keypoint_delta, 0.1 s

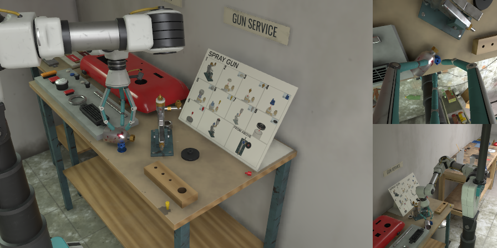R -228 729 1119, 0 98 -22, -3 -22 -98, 42, tips 0 -28 199, 23 13 199, -24 14 199. Base. Camera 814, 0 54 84, 100 0 0

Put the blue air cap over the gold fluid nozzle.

R500504500500501504501499495t500500500i500500500m500500500 B500500500
